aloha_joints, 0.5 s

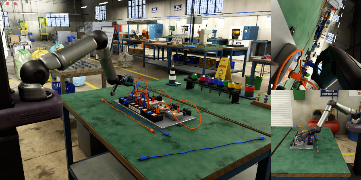R joints -9 68 25 77 8 -38 -107, 763 275 105, 89 -30 -34, 32 95 0, 0, tips 17 37 106, 19 53 108, 7 45 62, -10 43 56, -22 42 51. Torso joints 723. Base. Camera -91 -1014 510, 53 80 -27, 84 -55 0
[-0.159, 1.193, 0.442, 1.336, 0.142, -0.667, -1.869, 0.00, 0.017, 0.037, 0.106, 0.019, 0.053, 0.108, 0.007, 0.045, 0.062, -0.010, 0.043, 0.056, -0.022, 0.042, 0.051, 0.723, 0.000, 0.000, 0.000]

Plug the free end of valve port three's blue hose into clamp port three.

[-0.145, 1.204, 0.458, 1.330, 0.152, -0.629, -1.870, 0.00, 0.019, 0.050, 0.099, 0.022, 0.041, 0.100, 0.007, 0.045, 0.062, -0.010, 0.043, 0.055, -0.022, 0.042, 0.050, 0.723, 0.000, 0.000, 0.000]
